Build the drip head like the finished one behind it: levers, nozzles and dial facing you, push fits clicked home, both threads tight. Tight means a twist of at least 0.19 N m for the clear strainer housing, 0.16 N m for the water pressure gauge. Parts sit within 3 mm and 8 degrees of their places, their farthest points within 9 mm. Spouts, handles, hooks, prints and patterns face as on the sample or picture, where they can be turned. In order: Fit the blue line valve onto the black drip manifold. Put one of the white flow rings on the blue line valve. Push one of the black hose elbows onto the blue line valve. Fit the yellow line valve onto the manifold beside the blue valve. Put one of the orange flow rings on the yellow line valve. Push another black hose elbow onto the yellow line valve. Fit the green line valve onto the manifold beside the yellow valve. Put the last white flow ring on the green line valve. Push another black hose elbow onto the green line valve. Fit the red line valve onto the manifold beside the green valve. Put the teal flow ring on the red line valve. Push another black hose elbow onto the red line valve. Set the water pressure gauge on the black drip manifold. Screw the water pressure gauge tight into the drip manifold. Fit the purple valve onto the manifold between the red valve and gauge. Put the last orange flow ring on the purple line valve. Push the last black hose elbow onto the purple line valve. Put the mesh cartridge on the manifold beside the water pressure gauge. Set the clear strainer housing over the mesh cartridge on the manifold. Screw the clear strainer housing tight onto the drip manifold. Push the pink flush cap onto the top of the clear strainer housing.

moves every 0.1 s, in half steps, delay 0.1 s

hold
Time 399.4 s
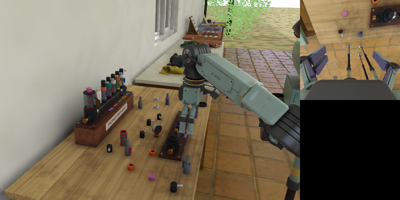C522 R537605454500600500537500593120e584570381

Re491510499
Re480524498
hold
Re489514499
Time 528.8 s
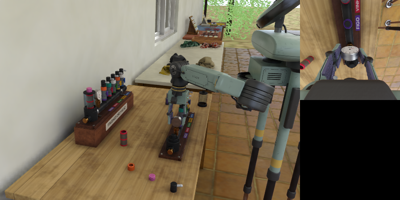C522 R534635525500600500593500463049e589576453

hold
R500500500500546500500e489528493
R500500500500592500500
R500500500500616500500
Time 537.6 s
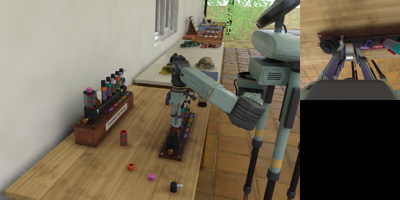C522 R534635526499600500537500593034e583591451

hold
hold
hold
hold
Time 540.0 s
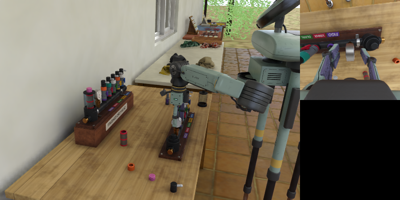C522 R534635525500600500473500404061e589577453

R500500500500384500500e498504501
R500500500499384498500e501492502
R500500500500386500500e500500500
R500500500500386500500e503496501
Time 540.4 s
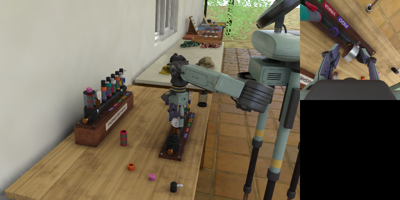C522 R534635525500600500561500421061e589577453

R500500500500392500478e497508499
R500500500500428500500
R500500500500470500500
hold
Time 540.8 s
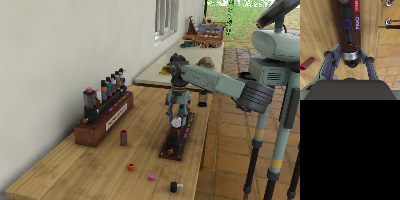C522 R534635525500600501593501463050e590577453

hold
R500500500500544500500
R500500500500586500500e479542494
R500500500500604500500
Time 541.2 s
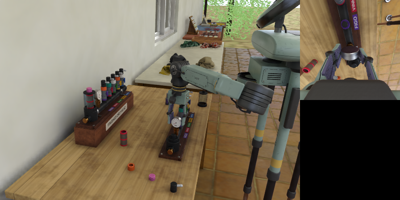C522 R534635525500600500584500446049e589578453

R500500500500608500500
R500500500500608500500
R500500500500606500500e491518499
R500500500500608500500e496502501
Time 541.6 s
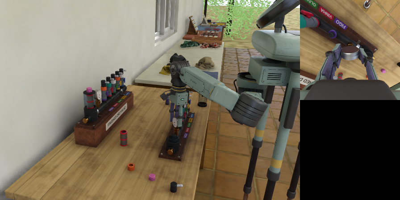C522 R534635525500600500522500403049e585588451

R500500500500608500500e499490504
R498500501500608500500e498500501
R500500500500608500500e501494502
R501500502500608500500e498500501
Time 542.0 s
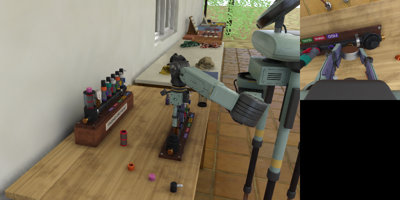C522 R534635525500600500448500414049e584588452

R501500502500610500500e501492502
R501500502500610500500e498500501
R501498502500608500500e502496499
R501498502502606499500e496506501
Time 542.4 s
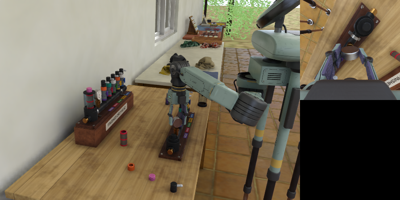C522 R534635525500600499401500485049e584588452

R501498502502610499500e501496502
R501498502500610500500e497506499
R501498502500606500500e502496499
R501498502502606499500e498504501
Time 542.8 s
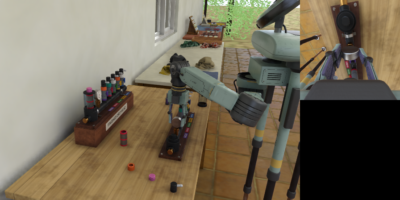C522 R534635525500600499418500558049e584588452

R501498502502610499500e504490501
R501498502500610500500e496504501
R501498502500608500500e499504498
R501498502502596499500e502500499
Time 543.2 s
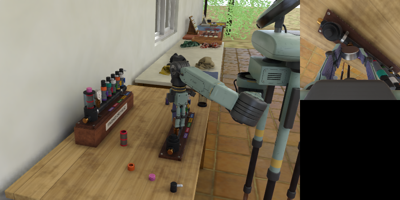C522 R534635525500600499483500599049e584589452

R501498502500582500500
R501498502500564500500
R501498502502546499500
R501498502502526499500
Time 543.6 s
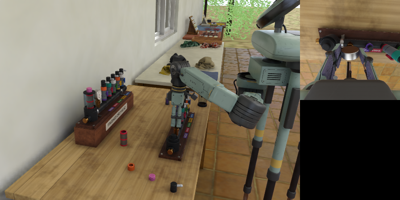C522 R534635525499600500526501596049e584590451

R501498502500512500500
hold
hold
R500498500502500499510
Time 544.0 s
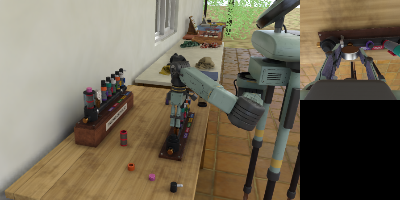C522 R534635525499600500534501594049e583592451

R500498500502500499507
hold
hold
R502494499500500500504e507482502
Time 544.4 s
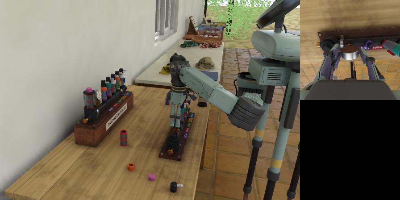C522 R534635525499600500534500594056e583592451

R502480499e515456506
R501456502500504500500e513440513
R499428509500510500500
R499416528500516500474
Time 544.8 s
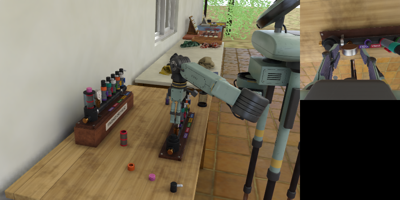C522 R534626526499600500537500593060e585582453

R500422557500520500500
R499442587500522500500
R498468604500522500500e424458563
R497492613500524500500e420464570
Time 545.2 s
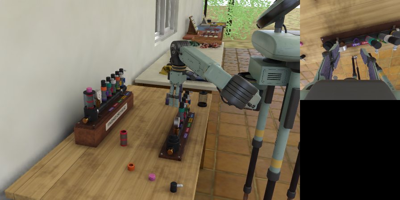C522 R534614539499600500549500587060e577576459

R498506614500524500500e421474574
R498516616502524499500e410502578
R498520616502524499500e403522584
R498522616502524499500
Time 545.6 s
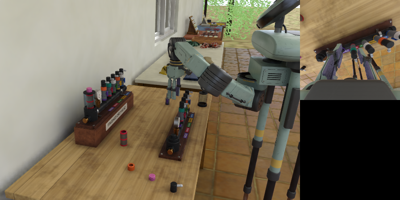C522 R534616566500600499565500576035e555572480

R498522616501524502500
R498522616501526502500
R498522614503524501500
R498522614503524501500
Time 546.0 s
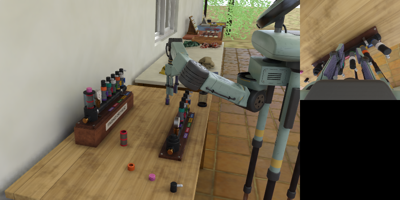C522 R534620590500600499577501563034e541572501

R498522614503524501500
R498522614502524499500e470508607
R496522617502524499500
R496522617501524502500
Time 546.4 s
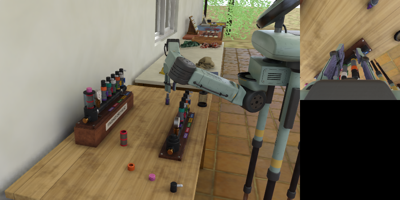C522 R534624614500600500587500549034e535574524

R498522616501524502500
R498524614503526501500
R497526613503524501500
R496528602503522501500
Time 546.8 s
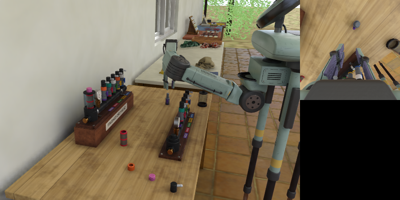C522 R534628635500600500594500535034e533577542

R498528583501518502500
R497524556503512501500
R497518528503506501500
hold
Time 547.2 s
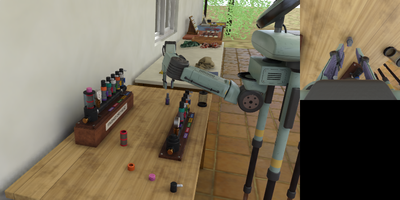C522 R534633650500600500597500524034e536582560

R498504501
hold
R500500500500500500500
hold
R498504501500502500500
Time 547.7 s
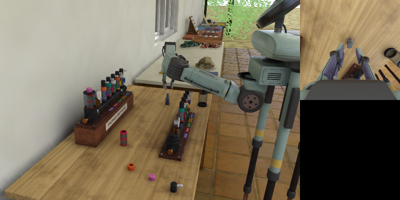C522 R533634651500600500597500524034e536583561

R498514501500504500500
R499530498500506500500
R499548498500510500500
R499558498500510500500
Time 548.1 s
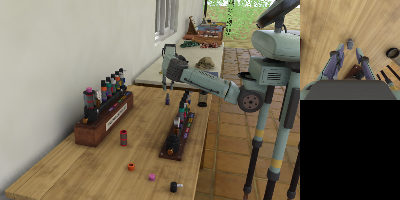C522 R533638651500600500598500521034e535584561

R500554500
R500540500500500500472
R500524500
R500510500
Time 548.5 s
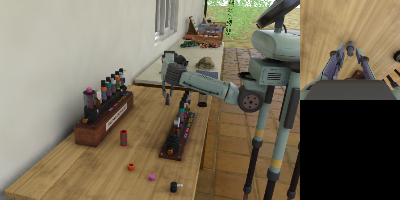C522 R533648651500600500598500518032e534589560

hold
hold
hold
hold
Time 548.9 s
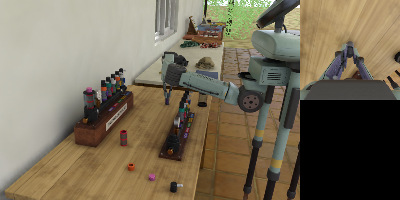C522 R533649651500600500598500518014e533590560

hold
R500488500
R501474496500496500500
R501460472500486500500
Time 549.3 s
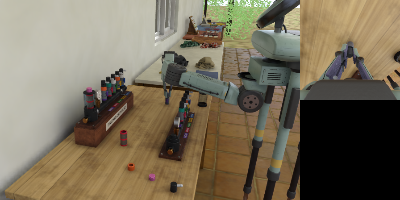C522 R533647651500600500598500518013e534590560

R503454444500474500500
R505454418500466500500e493460422
R506460403499462498500e497458406
R506466395499460498500
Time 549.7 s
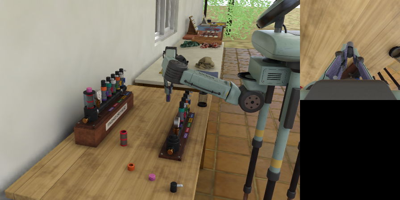C522 R534637635499600501592501540013e532581544

R506470395499462498500
R504474396497462499500
R503474394497460499500e509494400
R501476392499460498500e509514400
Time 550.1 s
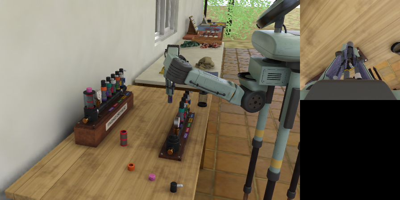C522 R535631613499600501577500564013e534576523

R497476394499462498500
R490478394497462499500
R487476391497460499500
R483476392499460498500
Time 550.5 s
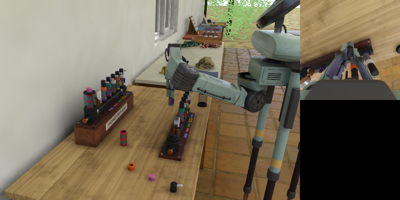C522 R533627594499600500560500580013e537577507

R480476393499460498500
R480476395497460499500
R483478396497462499500
R490480394500462500500
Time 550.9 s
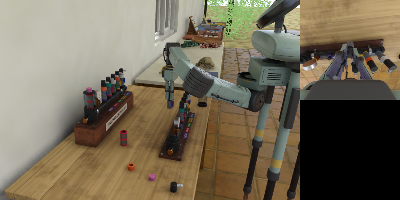C522 R529622569500600500531500595013e550576483

R502484392500460500500e574498419
R524494400498460501500e582496423
R543502412497462499500e583498431
R548514436499470498500e570504445
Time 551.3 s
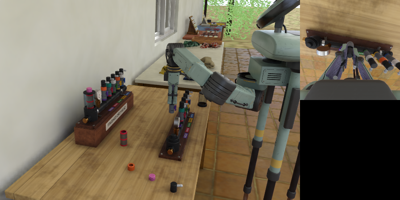C522 R533620549499600500503500600013e567576466

R543524457499476498500e552508460
R527524479499486498500
R512516492
hold
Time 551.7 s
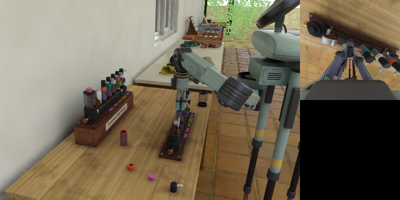C522 R539624543500600500492500600013e574578460

hold
hold
R501508502500496500500
R501518502500494500500
R501524502500494500500
